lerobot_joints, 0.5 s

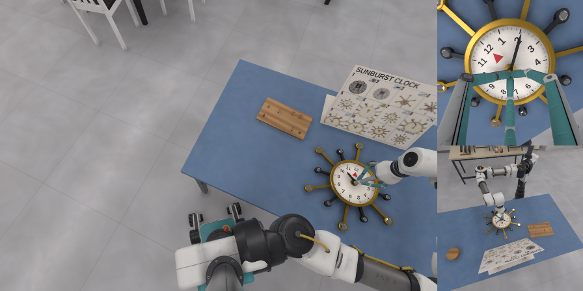R joints 91 131 -83 103 -86 91 -4, 164 -650 888, 0 0 -100, -92 38 0, 1, tips 0 -6 198, 7 4 199, -6 4 199. Torso joints 257. Base. Camera 131 -19 1755, 35 -8 -93, -22 -98 0
{"j1.pos": 90.7, "j2.pos": 130.6, "j3.pos": -83.2, "j4.pos": 103.4, "j5.pos": -85.9, "j6.pos": 90.8, "j7.pos": -4.4, "grip.pos": 1, "thumb_x.pos": 0.0, "thumb_y.pos": -6.5, "thumb_z.pos": 198.3, "index_x.pos": 6.9, "index_y.pos": 3.9, "index_z.pos": 199.1, "middle_x.pos": -5.9, "middle_y.pos": 3.7, "middle_z.pos": 199.1, "t1.pos": 257.0, "forward.pos": 0.0, "left.pos": 0.0, "turn_left.pos": 0.0}

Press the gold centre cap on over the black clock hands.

{"j1.pos": 90.8, "j2.pos": 130.2, "j3.pos": -84.9, "j4.pos": 102.7, "j5.pos": -86.2, "j6.pos": 89.6, "j7.pos": -4.8, "grip.pos": 0, "thumb_x.pos": 0.0, "thumb_y.pos": -1.1, "thumb_z.pos": 196.8, "index_x.pos": -2.0, "index_y.pos": -1.1, "index_z.pos": 196.5, "middle_x.pos": 2.1, "middle_y.pos": -0.8, "middle_z.pos": 196.7, "t1.pos": 256.1, "forward.pos": 0.1, "left.pos": -0.1, "turn_left.pos": 0.0}
